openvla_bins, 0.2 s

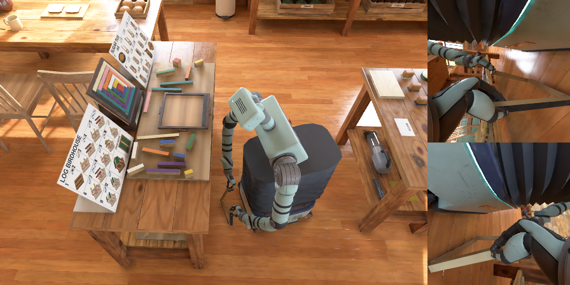R 104 322 2057, -31 82 47, 65 55 -53, 0, tips 9 33 103, 17 36 101, 4 53 107. L 119 463 1939, -59 41 69, 7 88 -46, 7, tips 12 -29 104, 18 -48 105, 4 -50 105. Base. Camera 2048, -1 -60 -80

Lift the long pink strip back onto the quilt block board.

128 128 128 128 128 128 0 128 128 128 128 128 128 128 128 128 128 128 128 128 128 128 0 128 128 128 128 128 128 128 128 128 128 128 128
